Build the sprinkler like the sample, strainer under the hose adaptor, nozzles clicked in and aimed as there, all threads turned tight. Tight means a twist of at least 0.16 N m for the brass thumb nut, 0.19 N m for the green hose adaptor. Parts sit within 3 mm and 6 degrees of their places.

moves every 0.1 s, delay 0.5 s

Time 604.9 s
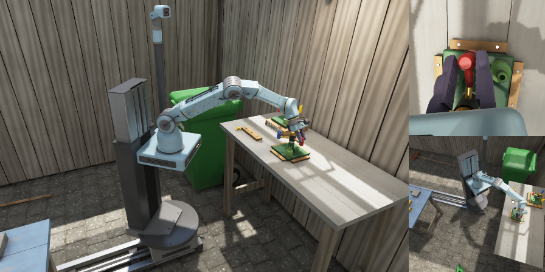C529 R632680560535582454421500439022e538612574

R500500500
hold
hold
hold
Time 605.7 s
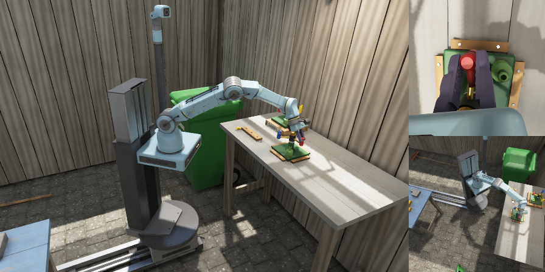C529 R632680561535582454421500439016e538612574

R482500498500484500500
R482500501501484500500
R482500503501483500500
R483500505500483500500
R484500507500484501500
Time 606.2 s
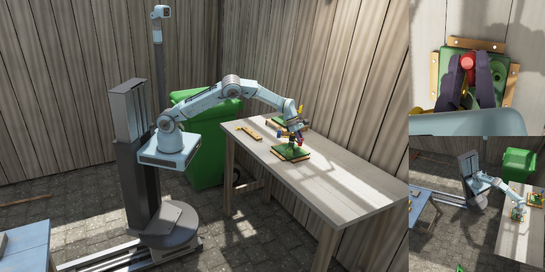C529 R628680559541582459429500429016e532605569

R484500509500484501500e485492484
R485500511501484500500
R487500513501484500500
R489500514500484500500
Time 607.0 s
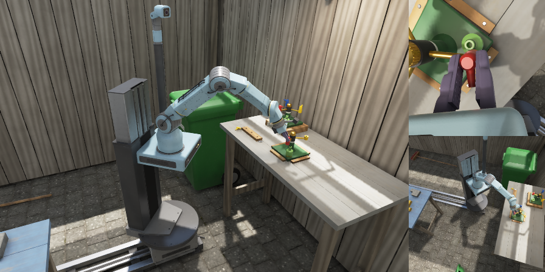C529 R614680564555582483471500404016e518595557

R498501519500483500500
R500500519500484500500
R501500520501484500500
R503500520501484500500
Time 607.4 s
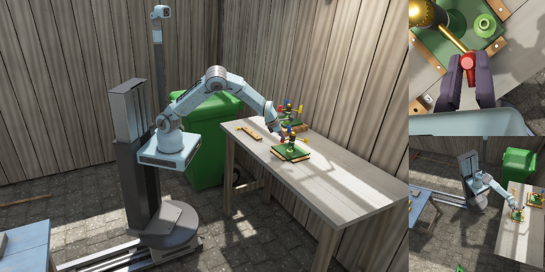C529 R610680571558582496495499400016e515594552

R506500519500483500500
R508500519500483500500
R509500518500484500500
R511500517500484500500
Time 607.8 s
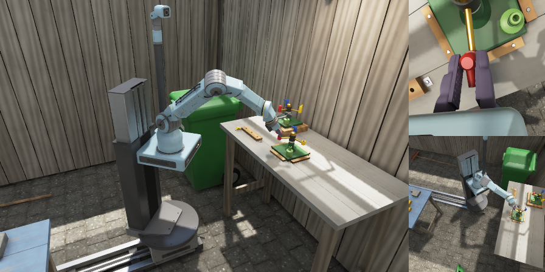C529 R609680579557582510519499402016e516599544

R513500516501484500500
R513500514501485500500
R508500508500490500500
hold
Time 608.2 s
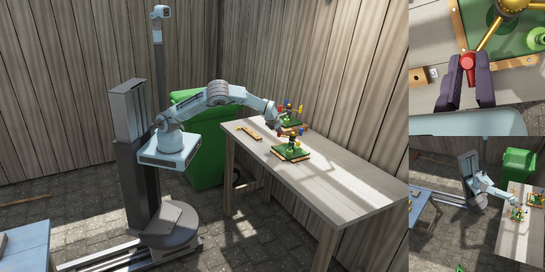C529 R612680587552582524543499410016e520610537

R500500501
hold
hold
hold
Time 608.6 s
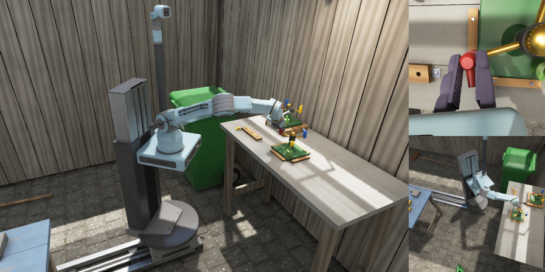C529 R617680594545582535562500421016e526621535

R499500500500500500510
hold
hold
hold
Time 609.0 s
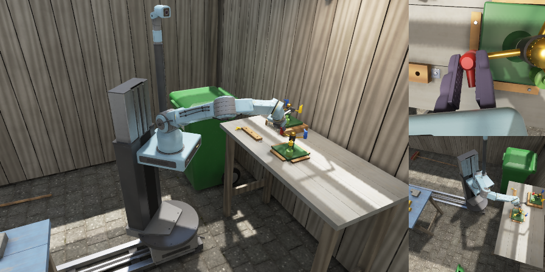C529 R617680594545582536563500422016e526621535

R500499501
R500498500
R499494498
R497489496
R495484495
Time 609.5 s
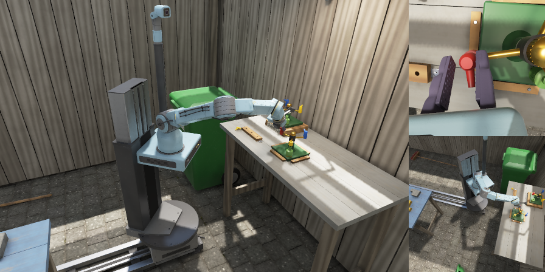C529 R617680594545582535563500422026e526621535

R494482495
R494485495
R497493497
hold
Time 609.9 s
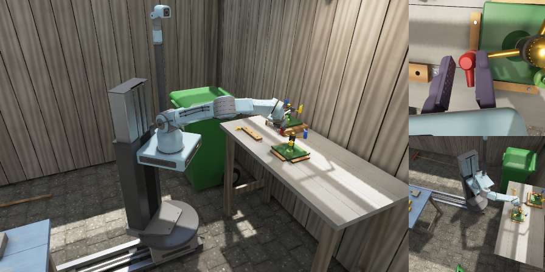C529 R617679593545582536563500422026e525620534

hold
hold
R487497516492490496505
R474495532483480493511e496479514
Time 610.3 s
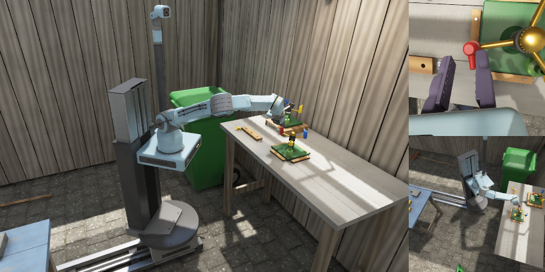C529 R614672591545582536563500422026e522617533

R468495540479476492500e497476519
R468500539479475493507e499478522
R468503538479475495500e501481524
R468504538480475496505
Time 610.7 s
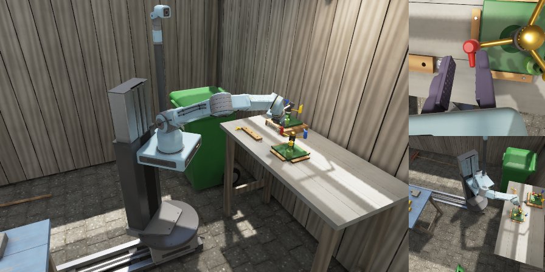C529 R612672593545583534567495426027e521615534

R468506538480474496500
R468508537480474497500
R469509537480475498500e510492531
R469511538480474499500
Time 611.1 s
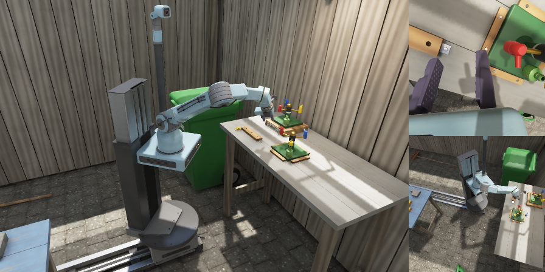C529 R598671611543587524586469460042e521606543

R470513537481474500500
R470515536482474501503
R470517536482473502500e515505537
R471521535482473502500e517510539
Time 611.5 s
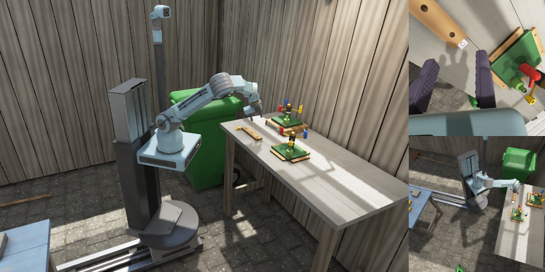C529 R585674627540591512591459507047e523600556

R472525533482473503500e518514541
R474529530482473504500e518518541
R478535526483473505500e520525539
R483538521484475505500e519529535
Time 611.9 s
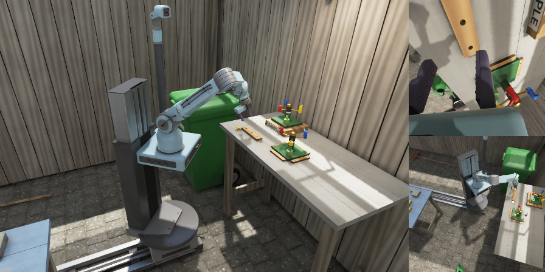C529 R572681643537593502579468552050e529600572

R491524511490485503500
R496509504
R499500500500499500500
R500499500
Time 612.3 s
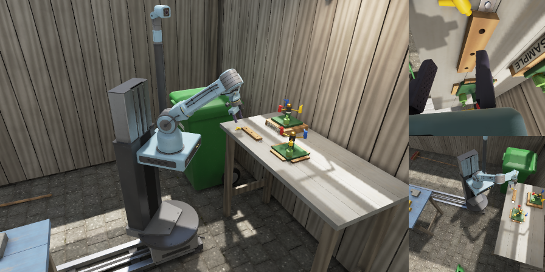C529 R560694656533594491551491585050e537609589

hold
hold
hold
R503509499500500500495
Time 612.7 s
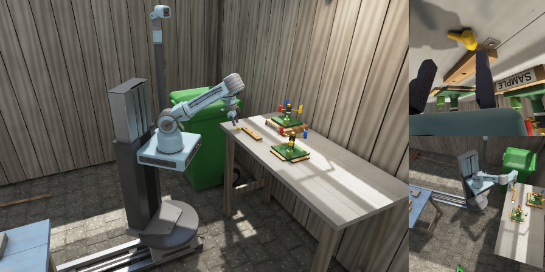C529 R558700659532594487539500592050e540613595

R505518499500500501494
R505519499
R504514499
R502512499
R502511499e505510501
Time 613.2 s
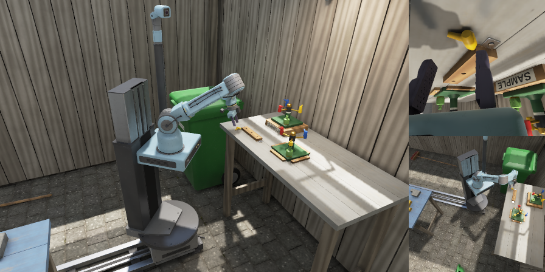C529 R558701659532594487539500592050e540614595

R501506500e504508500
hold
hold
hold
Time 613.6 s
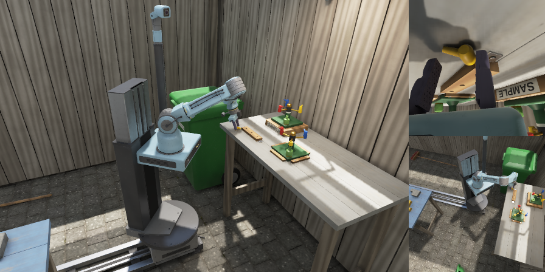C529 R560708659531594487539500592044e543619595

R499500499500500500495
R498500498500500500460
R499500498500500500460
R500500499500500500490
R500500500500500500490
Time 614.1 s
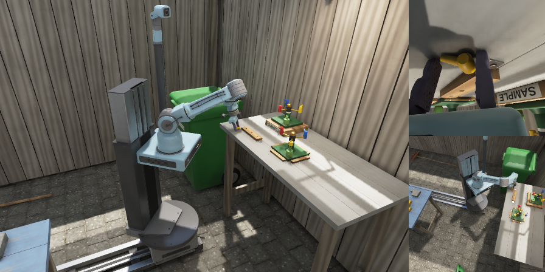C529 R561710659531594487539500592044e544621595

R500500500500500500490
hold
hold
hold
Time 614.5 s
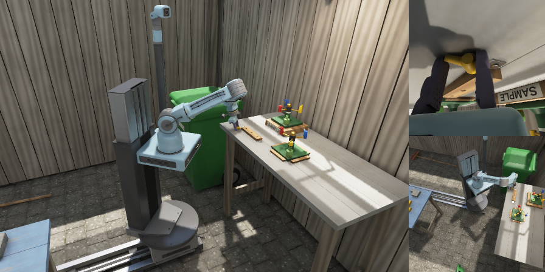C529 R560710658531594487539500592034e544621595

hold
R500490494501504498500
R501481486503510495500
R504478473507519490500e485472480
R508482462510527487500e483472474
R511484456512530486500e481472472
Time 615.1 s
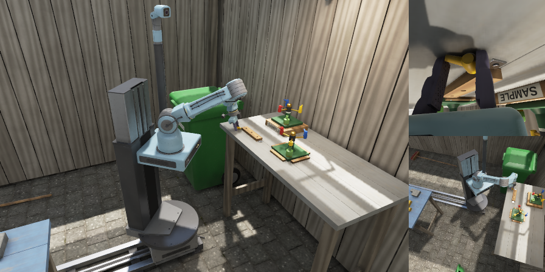C529 R560710658531594487539500592034e544621595

R514485457513529485500e481475473
R517485457514529485500e481480473
R518485458516529485500e482483472
R520486458517529484500e484487471
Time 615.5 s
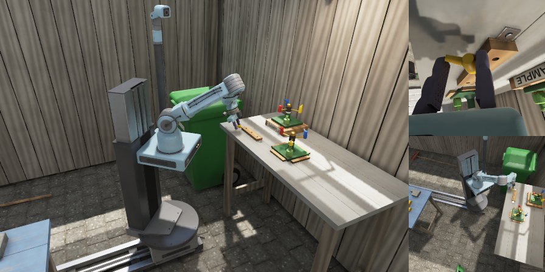C529 R562702647540591486561485578034e538610587

R521486459518527484500e485491471
R523486459519527484500e486494469
R524486460521526484500e487498468
R525487462522524484500e489502468
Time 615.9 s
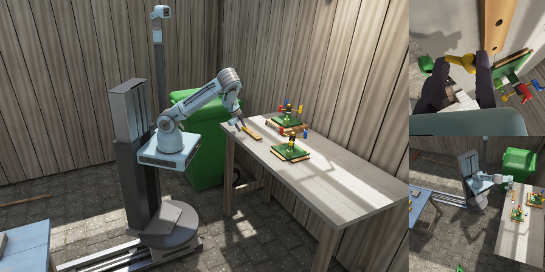C529 R569695628553583485581456539034e530600575

R526487461523524484500e489506466
R527487462523523484500e491511465
R528488464524522484500e492515464
R529488464525520484500e493519463
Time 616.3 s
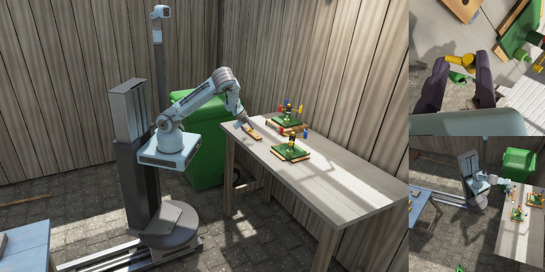C529 R578689611566574483573433491034e524598562

R530488464525519484500e494523463
R531489465526518484500e495528463
R532490466528518483500e496533464
R533490467528516483500e497538466
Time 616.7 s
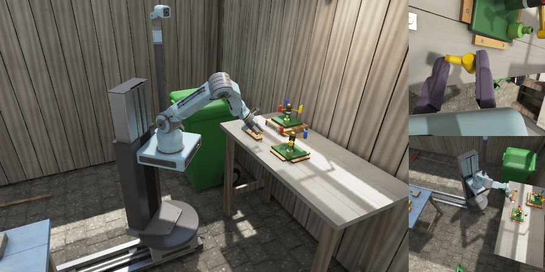C529 R590683594576563483545430445034e520602547

R535490468529515483500e498542468
R536490469530514483500e499547471
R534492473527512485500e501546477
R522495483517507490500e501529487
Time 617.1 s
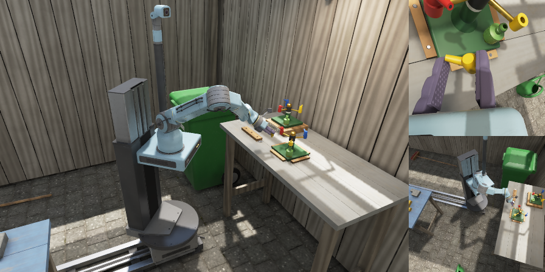C529 R604678579585550483510453413034e517614531

Re501511496
hold
hold
hold
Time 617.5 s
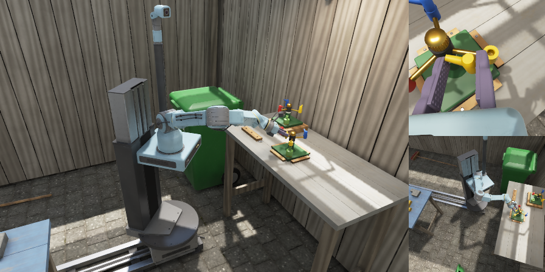C529 R619674565592536482483495402034e517632519

hold
hold
R500500501
hold
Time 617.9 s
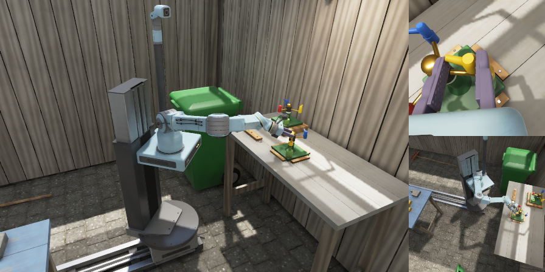C529 R621674564593534482481500402034e517635518

hold
hold
R499501493499499500500
R498502487498499501500
R498502490
R499501497
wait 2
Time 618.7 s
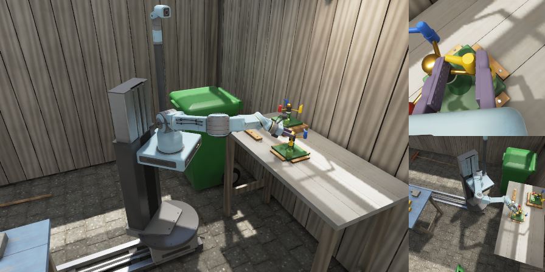C529 R620674564593534483482500402034e517635517

hold
hold
R500500499
hold
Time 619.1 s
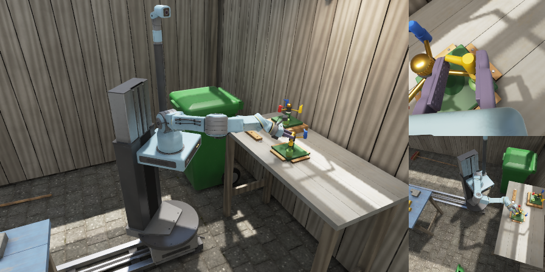C529 R620675560592534483482498402034e515635516

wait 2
R501501500499499500500
R501502500
R500503500
R500503501
R500503500
R500504500
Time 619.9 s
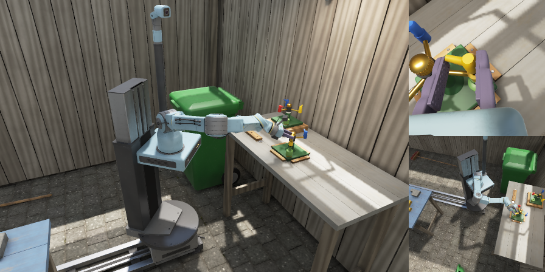C529 R620675560592534483483498402034e515635516

R500506500
R500507500
hold
hold
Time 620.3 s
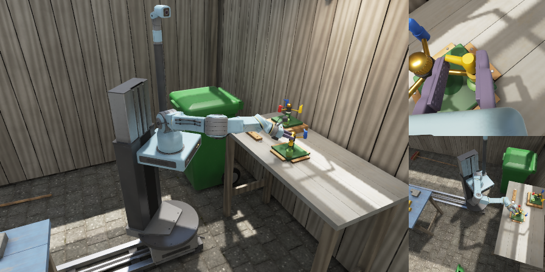C529 R620676560592534483483497401034e516636516

hold
R500507501
R500511501
R500514501
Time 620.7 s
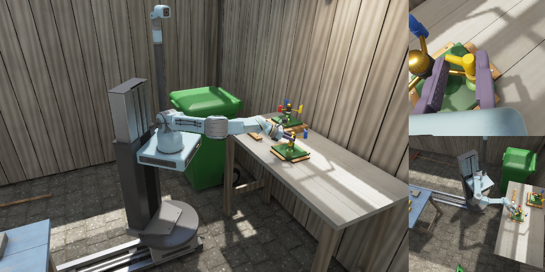C529 R620678560593534483483497401033e516637516

R501517500
R501517500
hold
hold
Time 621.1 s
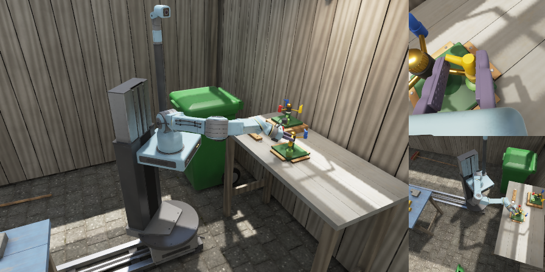C529 R620678560593533483483497401033e516638515

hold
R501516500500499500500
R501518499500497496500
R503512500499496493477
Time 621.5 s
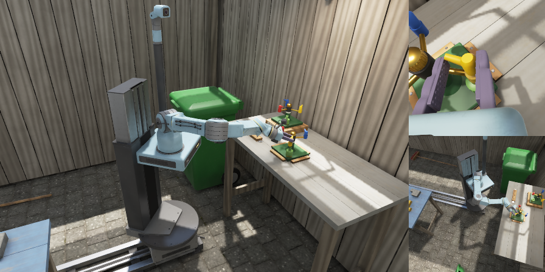C529 R620679560594531483483497401033e516640515

R501505501499497494500
hold
hold
R501500500500500500500
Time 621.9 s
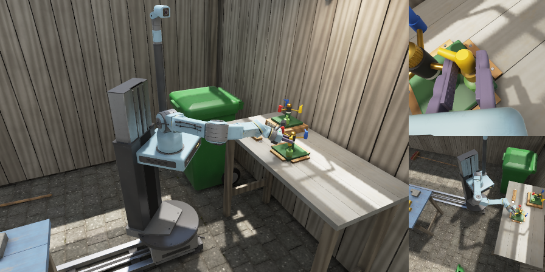C529 R620683560595529485485498401024e516645513

hold
hold
hold
R500501500
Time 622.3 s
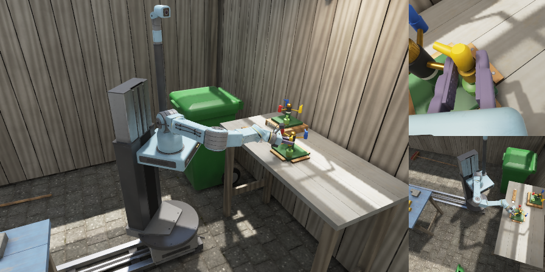C529 R620683560597523487487498401021e515650512

R500501500500500500512
hold
hold
hold
hold
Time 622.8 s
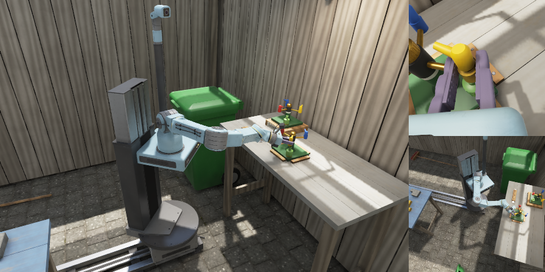C529 R620683560597522488488498401021e515649512

R499501500
R498500499
R490496500
R482491501
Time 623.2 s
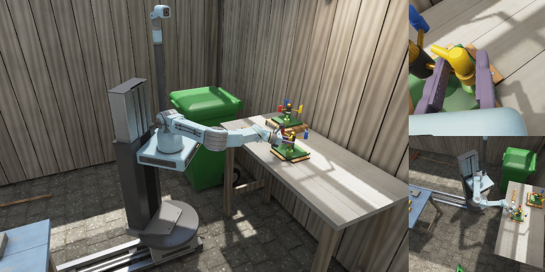C529 R620683560597522487487498401032e515650512

R479490503498497505500
R482494504496492511497
R483495506496489514500
R484495505496488514496
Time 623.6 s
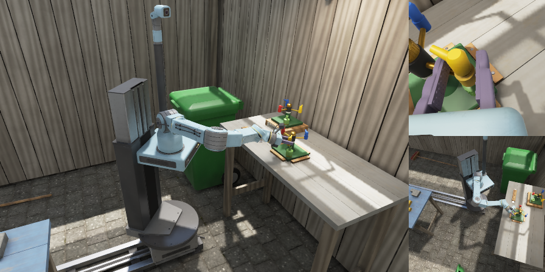C529 R619683560597523488488498401033e514649511

R485494505496488514500
R487493506496488514500
R493491505496487513500
R500490505496487513500
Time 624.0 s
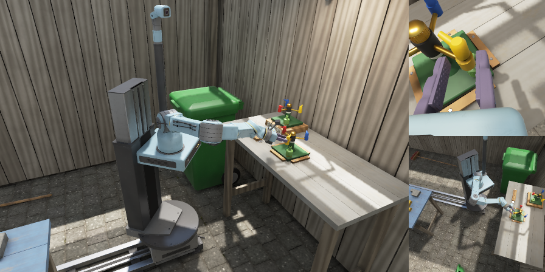C529 R610679562594535496498493400030e508634510

R504492503497489511500
R505494503499492507500e505470533
R505498500500494505500
R506500500499495505500
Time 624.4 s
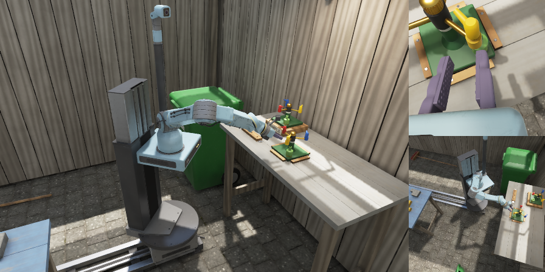C529 R605676564584553510519488402029e502613518

R506499501499495505500
R507497500499494505500
R507496500499493505500e514487543
R507498500499493506500e513496530
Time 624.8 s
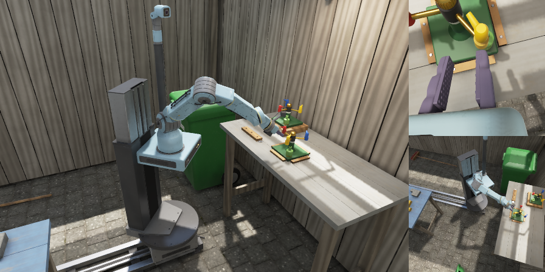C529 R607674565575563519533489406029e504598533

R507500498499493507500
R510499499499490508500
R513499500499486509500
R515500499499485510500
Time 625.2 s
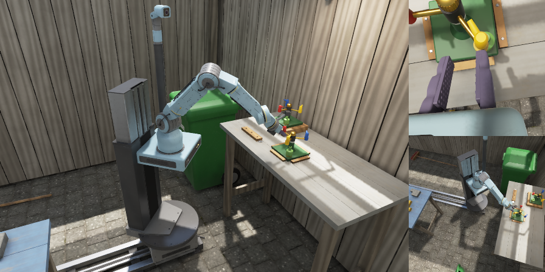C529 R610672565569568525543490410029e510589554

R514501499499485511500
R509501500499490508500
R503501500500496503500
hold
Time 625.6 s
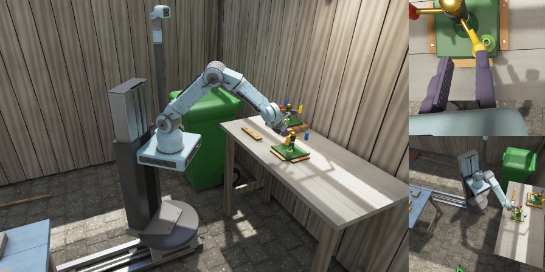C529 R614671565556576533557494418029e517591562

hold
R498502502
R496502503
R495503503
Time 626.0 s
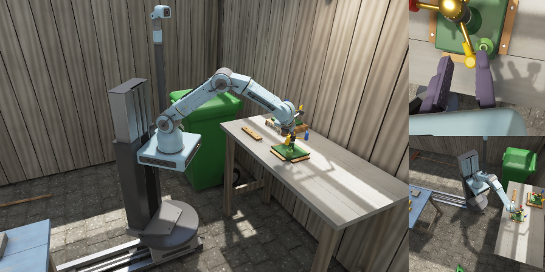C529 R618671565541582539569500427029e524598563

R494504504
R494503504
R495503503
R497505502
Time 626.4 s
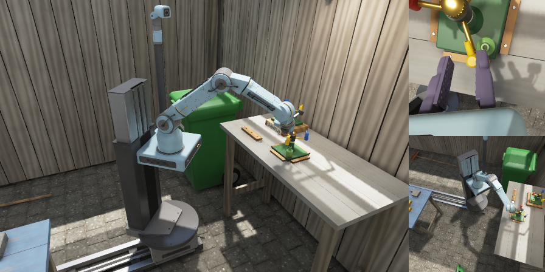C529 R617672565542582539569500427029e524597563

R499508501
R500509501
R500511500
R500514500
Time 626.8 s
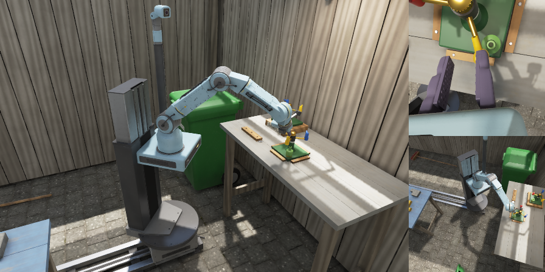C529 R615673567542582539569500427029e522596563

R501516500
R501516502
R501519502
hold
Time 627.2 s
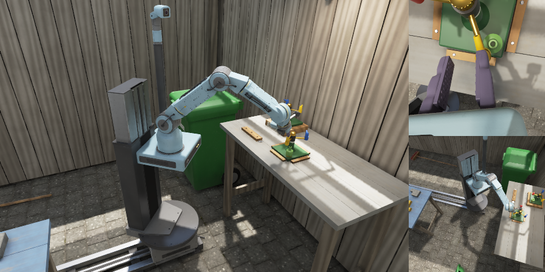C529 R614675567542582539569499427029e522596562

R502519502
hold
hold
R502513502
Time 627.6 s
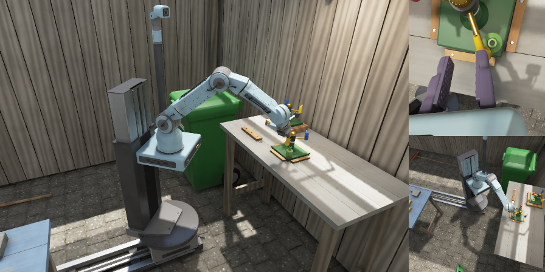C529 R614676566544581539569498427029e522597562

R502507502
R502502502
R502497502
R504494499
R505494496
R506500493
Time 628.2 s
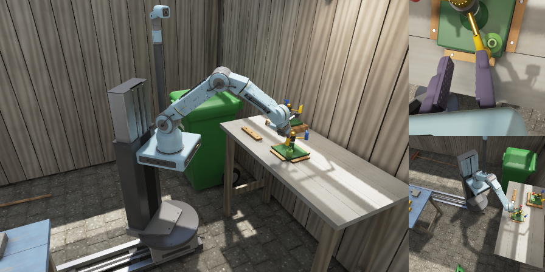C529 R614676566543581539569499427029e522597562

R506505493
R503510495
R501512498
R500512500
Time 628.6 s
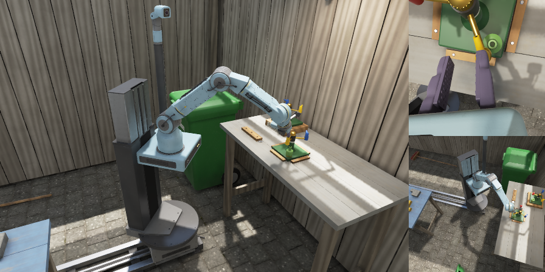C529 R615674566542582539569500427029e523597563

R500512500
R500508500
hold
hold
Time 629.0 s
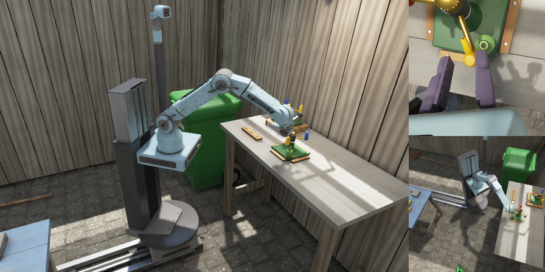C529 R617677564542582539569500427029e525600561

hold
R500500501500500500494
R500499501500500500472
hold
